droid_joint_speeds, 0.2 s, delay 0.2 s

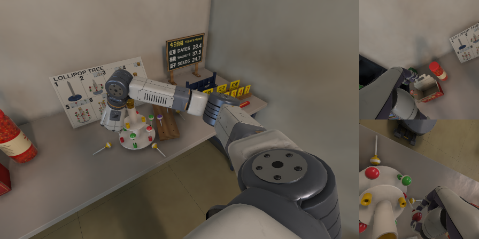R joints 60 46 -54 91 68 -80 -107, 642 -277 158, 73 -20 -66, -43 61 -66, 10, tips 15 30 124, 15 66 125, 6 44 63, -10 42 56, -22 41 51. L joints 117 18 -74 67 76 -98 47, 623 80 547, 0 0 -100, -100 0 0, 96, tips 15 12 123, 21 -106 124, 4 -106 125, -13 -107 122, -28 -104 102. Torso joints 693. Base. Head -48 42. Camera 106 -63 631, 50 -56 -66, -75 -66 0

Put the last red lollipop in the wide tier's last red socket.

[-0.10, 0.00, -0.02, -0.02, -0.05, 0.11, -0.02, 1.00, 0.000, 0.000, 0.000, 0.000, 0.000, 0.000, 0.000, 0.000, 0.000, 0.000, 0.000, 0.000, 0.000, 0.000, 0.000, 0.00, 0.00, 0.00, 0.01, 0.00, 0.00, 0.01, 0.00, 0.000, 0.000, 0.000, 0.000, 0.000, 0.000, 0.000, 0.000, 0.000, 0.000, 0.000, 0.000, 0.000, 0.000, 0.000, 0.000, 0.000, 0.000, 0.00, 0.00, 0.00]
